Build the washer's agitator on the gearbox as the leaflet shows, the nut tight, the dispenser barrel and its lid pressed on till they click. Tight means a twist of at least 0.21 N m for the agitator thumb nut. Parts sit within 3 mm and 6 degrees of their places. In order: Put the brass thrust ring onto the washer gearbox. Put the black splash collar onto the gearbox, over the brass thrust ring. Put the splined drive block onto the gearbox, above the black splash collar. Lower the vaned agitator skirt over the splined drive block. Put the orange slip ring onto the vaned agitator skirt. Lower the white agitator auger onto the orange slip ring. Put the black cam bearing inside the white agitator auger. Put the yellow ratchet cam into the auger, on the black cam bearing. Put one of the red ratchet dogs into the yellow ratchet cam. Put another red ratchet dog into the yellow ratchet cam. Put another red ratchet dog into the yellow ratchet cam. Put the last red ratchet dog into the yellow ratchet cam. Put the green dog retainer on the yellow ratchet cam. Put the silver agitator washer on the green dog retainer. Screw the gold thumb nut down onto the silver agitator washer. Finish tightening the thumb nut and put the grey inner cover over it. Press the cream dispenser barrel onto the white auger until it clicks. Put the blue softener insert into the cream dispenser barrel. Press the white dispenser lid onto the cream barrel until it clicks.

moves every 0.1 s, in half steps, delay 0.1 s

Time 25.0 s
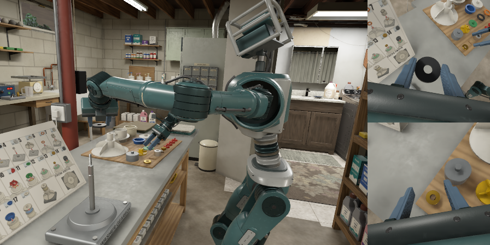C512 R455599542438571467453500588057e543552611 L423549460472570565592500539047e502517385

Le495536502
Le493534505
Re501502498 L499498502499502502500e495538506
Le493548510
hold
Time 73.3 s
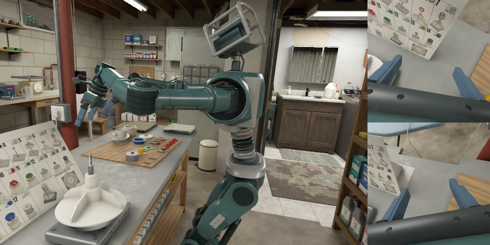C512 R403553548430570487482500598076e499527608 L399553492458591503508500600099e460520433

B505484418
B505484419
B505484420
B505484423
B505485426
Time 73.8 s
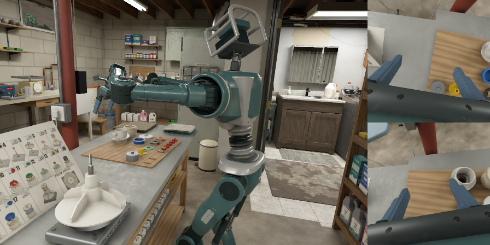C512 R422553604430570509513500599076e531527632 L401553553461591516538500592099e441520477

B505486430
B505487434
B504488439
R500500500 B504489443
B503490449
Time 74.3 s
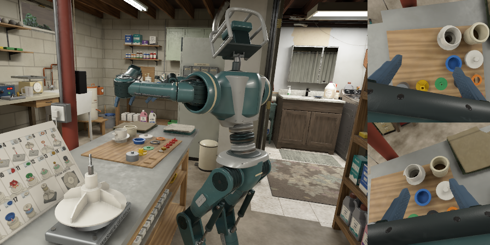C512 R452553647435570528539500592076e561527643 L418553603467591526562500578099e435520515

B503491455
B503492461
B503494468
B502495475
B501496482
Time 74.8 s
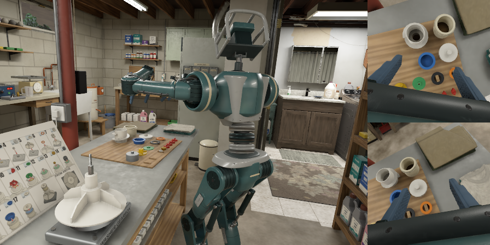C512 R471553665439570536551500586076e579527646 L430553626470591530572500569099e437520537

B500498488
hold
hold
hold
hold
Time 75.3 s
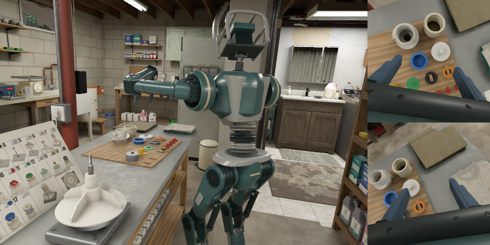C512 R475553668440570538554500584076e582527646 L433553630471590531574500567099e437520540

hold
R494520490 L479518501
R487542480 L454536504
R479568470 L429558505
R475582464 L412570506
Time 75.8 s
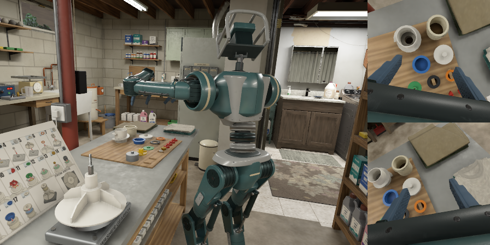C512 R473561664440570538554500584076e580531645 L425561631471591531574500567099e437522539

R472594457 L403576507
R473596456 L403578507
R473598456 L412584506
R472598457500498500500 L428586507
R477598465 L458578504
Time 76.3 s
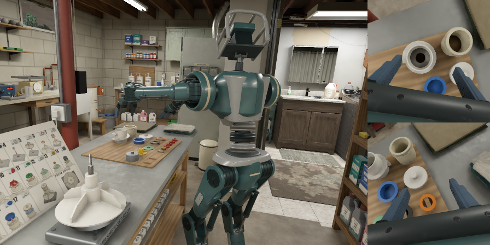C512 R465588652440571538553500585076e572545637 L400583632472591531574500567099e439531543

R485590475 L484560501
R494572486 L497532501
R498550495
R500526500
hold
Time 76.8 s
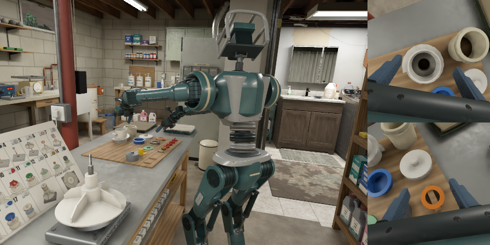C512 R463605649440570538553500585076e569553632 L398592632471591531574500567099e440535544

R500500500
hold
R500502500 L500502500
R501516498 L496518498
R499534497 L494534495501502498500
R499544497 L495544496
